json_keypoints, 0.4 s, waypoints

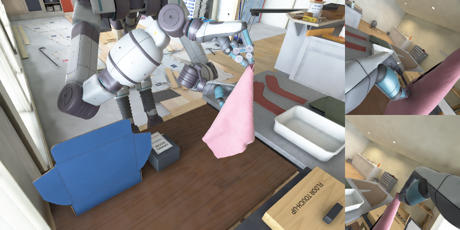R 759 21 483, 56 36 -75, 64 40 66, 0, tips 20 52 153, 25 66 155, 9 56 79. L 734 79 253, 90 -22 -38, -24 -97 0, 30, tips 21 -23 153, 22 -93 155, 9 -54 93. Base. Camera 1116 -518 736, -63 47 -61, 58 82 3
{"right": {"points": [692.3, -22.0, 573.2, 753.0, 16.7, 476.6, 765.7, 24.6, 489.8], "thumb": [20.1, 51.9, 153.2], "index": [24.9, 66.2, 155.4], "middle": [8.9, 55.7, 78.8]}, "left": {"points": [626.3, 105.7, 297.9, 728.3, 55.0, 252.6, 740.1, 103.7, 252.6], "thumb": [21.5, -23.1, 153.5], "index": [21.9, -93.1, 154.6], "middle": [8.8, -54.2, 93.4]}, "base": [0.0, 0.0, 0.000]}

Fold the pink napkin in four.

{"right": {"points": [692.3, -22.0, 573.2, 752.9, 16.7, 476.6, 765.7, 24.6, 489.9], "thumb": [22.2, 61.7, 150.2], "index": [26.7, 55.1, 151.6], "middle": [8.9, 55.7, 78.7]}, "left": {"points": [631.2, 103.6, 296.2, 733.2, 52.8, 250.9, 745.1, 101.8, 250.8], "thumb": [21.4, -23.0, 153.5], "index": [21.5, -92.4, 154.7]}, "base": [0.2, 0.0, 0.000]}
